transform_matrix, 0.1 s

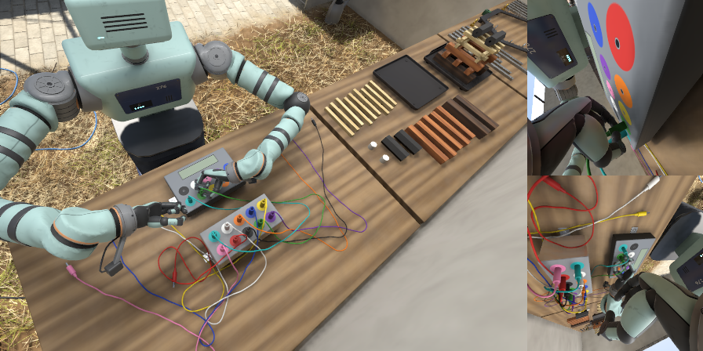R 582 -39 1031, 42 90 -10, -68 24 -69, 11, tips 14 23 90, 14 56 92, 5 36 62. L 483 15 874, 39 -78 -49, 90 43 2, 0, tips 13 -31 89, 15 -49 92, 5 -38 52. Base. Camera 786 -38 1584, -35 33 -88, 47 87 14
right matrix: 0.603 -0.680 0.416 0.582 -0.358 0.235 0.904 -0.039 -0.713 -0.694 -0.102 1.031; gripper: 0.011; thumb: 0.014 0.023 0.090; index: 0.014 0.056 0.092; middle: 0.005 0.036 0.062
left matrix: -0.192 0.902 0.388 0.483 0.449 0.432 -0.782 0.015 -0.872 0.024 -0.488 0.874; gripper: 0.000; thumb: 0.013 -0.031 0.089; index: 0.015 -0.049 0.092; middle: 0.005 -0.038 0.052
base: 0.000 0.000 0.000

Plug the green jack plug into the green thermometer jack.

right matrix: 0.603 -0.680 0.416 0.582 -0.358 0.236 0.904 -0.038 -0.713 -0.694 -0.101 1.031; thumb: 0.014 0.023 0.091
left matrix: -0.189 0.901 0.390 0.484 0.449 0.432 -0.782 0.016 -0.873 0.027 -0.487 0.873; thumb: 0.013 -0.030 0.088; index: 0.015 -0.050 0.092
